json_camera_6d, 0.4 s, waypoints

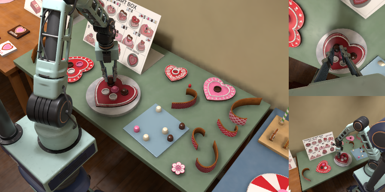R -155 -87 1425, 1 68 74, 100 -6 4, 24. Base. Camera 1074, -1 -67 -74
{"arm": {"position": [-0.155, -0.087, 1.425], "rotation": [-0.074, -0.733, 0.676, 0.997, -0.060, 0.045], "gripper": 0.024}, "base": [0.000, 0.000, 0.000]}

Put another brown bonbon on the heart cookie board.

{"arm": {"position": [-0.154, -0.081, 1.430], "rotation": [-0.074, -0.734, 0.675, 0.997, -0.054, 0.051], "gripper": 0.024}, "base": [0.000, 0.000, 0.000]}
